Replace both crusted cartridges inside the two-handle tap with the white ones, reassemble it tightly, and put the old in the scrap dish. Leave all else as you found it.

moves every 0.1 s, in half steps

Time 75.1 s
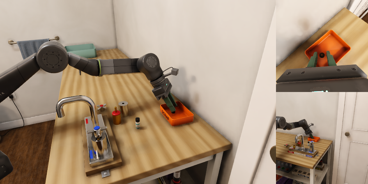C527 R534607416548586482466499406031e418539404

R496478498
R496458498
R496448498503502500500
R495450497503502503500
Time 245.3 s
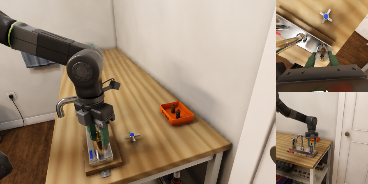C527 R465593351500600500583500444048e386488365

hold
hold
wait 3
R498478501500500500494
R498458501
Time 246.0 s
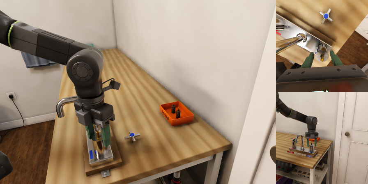C527 R465592351500600500583500444056e385488365

R497440500
R500434500
R505446506500498500500
R511464514
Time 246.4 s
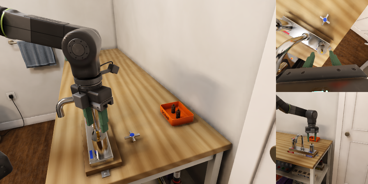C527 R465579351500600500583500444050e381485365

R521490522500498500500
R530510530500496500500
R540532539500492500500
R545548545499492498500
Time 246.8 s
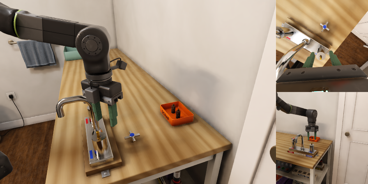C527 R472581358500600500585500447050e386489368

R548560549499490498500
R551564552502490499500
R548566549502490499500
R543562542502492499500
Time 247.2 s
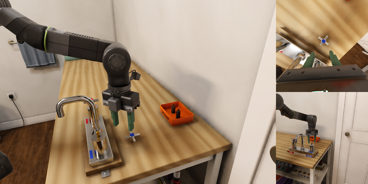C527 R483595369500600500589500454050e398499374

R530550530500494500500
R517536517
R506518508
hold
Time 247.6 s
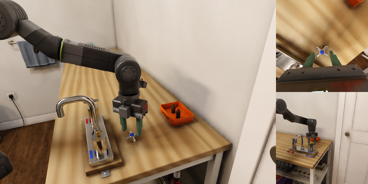C527 R488604373499600500590500456050e405505376

hold
hold
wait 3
R496498498
hold
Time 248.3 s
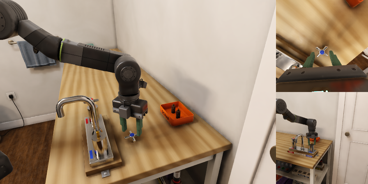C527 R488604373500600500590500456050e404505376

hold
hold
R497514500502498499500
R499532498
R499538498
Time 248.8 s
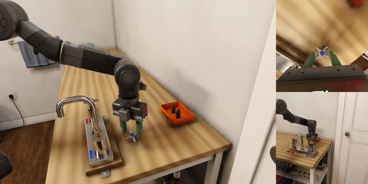C527 R488607373500600501590500457050e405506376

R497532500
R497518500
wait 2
R497498500500500500460
R497498500500500500460
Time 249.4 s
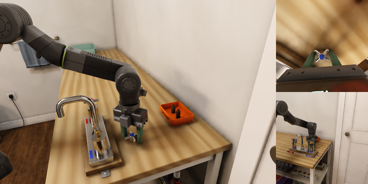C527 R488612373500600500590500457050e407508377

R497498500499500498460
hold
R497498500500500500500
R499498498500500500467
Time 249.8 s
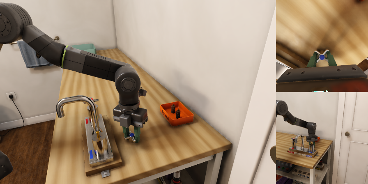C527 R488612373500600500590500457032e407508377

hold
R497498500
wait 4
R497476500
R495454497
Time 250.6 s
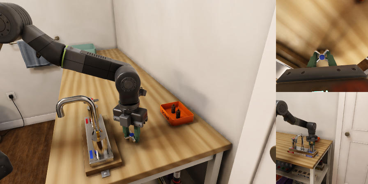C527 R488610373500600500590500457032e406507377

R490436490
R483432486
R475430479
R469436471
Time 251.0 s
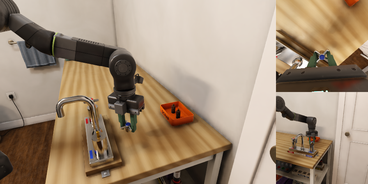C527 R485596370501600500590499457032e400500374

R462442467
R456446459
R446446451
R440446446
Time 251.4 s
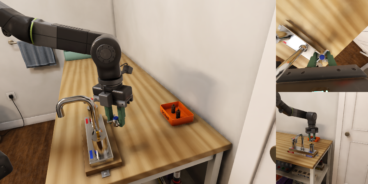C527 R476585361501600500590499457032e389491370

R441458448
R450474456
R467496470
R480510483
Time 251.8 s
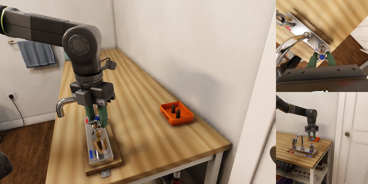C527 R466579352501600500590499457032e380485365

R491510492
R496502498500502500500
hold
hold
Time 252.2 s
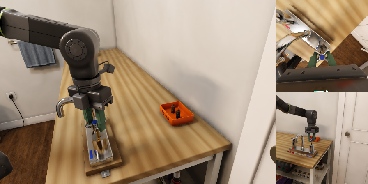C527 R465580351500600500590500456032e380485365

hold
hold
R498500501
R500500503
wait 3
R499500498
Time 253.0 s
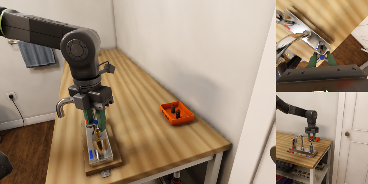C527 R465581351500600500590500456032e381485365

R499504498
R497508500
R497510500
R497510500
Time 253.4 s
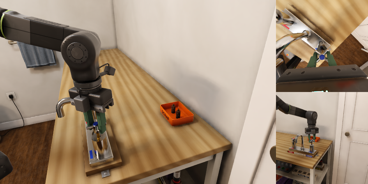C527 R465582351500600500590500456032e381485365

R497510500
R498508501
R498508501
R498510501
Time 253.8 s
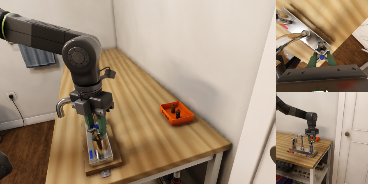C527 R465585351500600500590500456032e382486365

R497510500
R497510500
R497514500
R498518501
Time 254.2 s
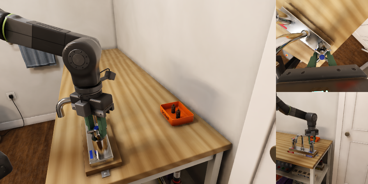C527 R465586351501600500590499456032e383486365

R498522501
R497528500
R497532500
hold
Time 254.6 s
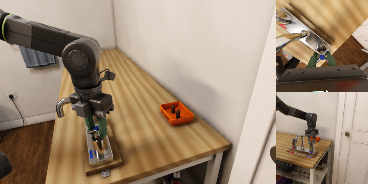C527 R465586351502600500590499456032e383486365

hold
R497522500
R497514500
R497506500
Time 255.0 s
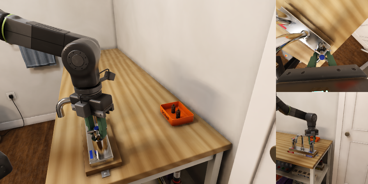C527 R465586351502600500590499456032e383486365

R497498500
hold
hold
R497498500500500503518
hold
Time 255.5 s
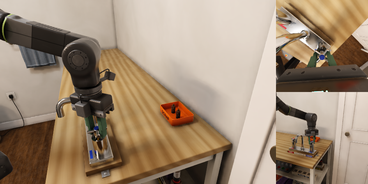C527 R465586351501600500590499456032e382486365

hold
hold
hold
hold
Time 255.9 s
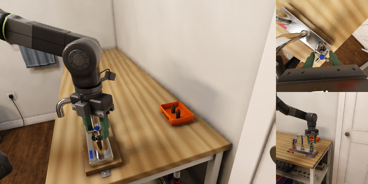C527 R465586351500600500590499456050e383486365

hold
hold
R497480500500500500530
R497460500
R496442495
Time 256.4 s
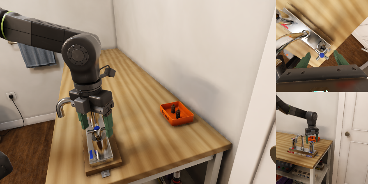C527 R465582350500600500590500456080e381485365

R494430489
R490424475
R484420462
R480424454
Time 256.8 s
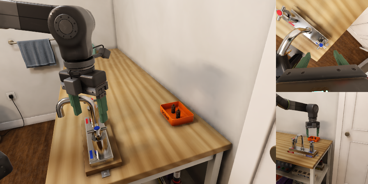C527 R463566345500600500590500456080e375482363

R479430453
R484448462
R490464475
R494482487
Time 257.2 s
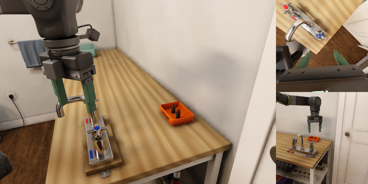C527 R460554337500600500590500456080e371480360

hold
hold
hold
hold
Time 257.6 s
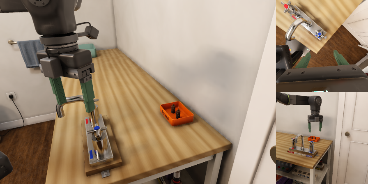C527 R460554336500600500590500456080e371480360

hold
hold
hold
hold
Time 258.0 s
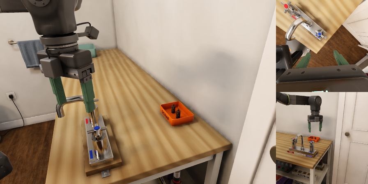C527 R460554336500600500590500456080e371480360

done
